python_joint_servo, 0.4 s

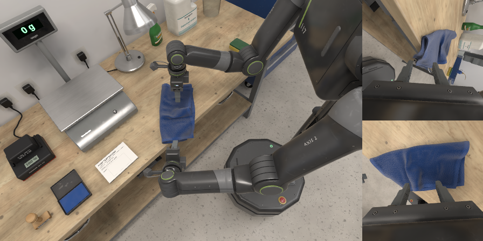R joints 25 -12 88 -7 -108 8, 527 -98 1014, 5 7 -100, 0 -100 -7, 60. L joints 24 10 55 67 -84 -10, 536 124 939, 0 -82 -57, 0 -57 82, 46. Torso joints 940. Camera 444 473 1743, 8 -51 -85, -100 -2 -8
right.servo_j([0.432, -0.215, 1.529, -0.123, -1.882, 0.144])
right.gripper.move(0.060)
left.servo_j([0.427, 0.181, 0.953, 1.162, -1.462, -0.168])
left.gripper.move(0.046)
torso.move(0.940)

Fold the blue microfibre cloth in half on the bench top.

right.servo_j([0.522, -0.190, 1.336, -0.067, -1.948, 0.198])
right.gripper.move(0.066)
left.servo_j([0.429, 0.181, 0.949, 1.162, -1.461, -0.169])
